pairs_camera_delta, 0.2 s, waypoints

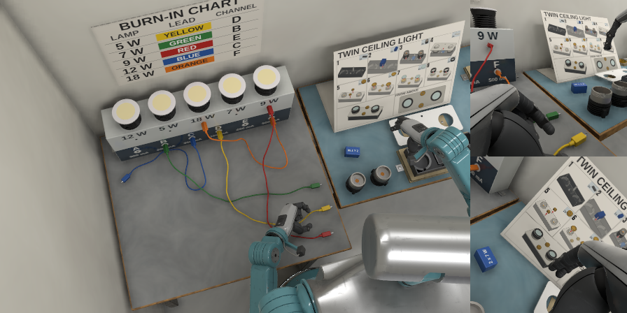R 500 -36 1392, 3 43 90, -27 -87 42, 96, tips 15 -12 123, 21 106 124, 4 106 125. L 219 185 1406, 70 14 70, 8 96 -27, 17, tips 16 -24 124, 16 -70 125, 7 -44 74. Base. Camera 1445, -1 -36 -93

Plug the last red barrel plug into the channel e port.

R: position x=+0 y=+0 z=+0 | L: position x=+7 y=+26 z=+0 rotation rx=-2.1 ry=+4.4 rz=-8.1 thumb thumb_x=+0 thumb_y=+0 thumb_z=+0 index index_x=+0 index_y=+0 index_z=+0 middle middle_x=+0 middle_y=+0 middle_z=+0 | base forward=+0 left=+0 turn_left=+0.0
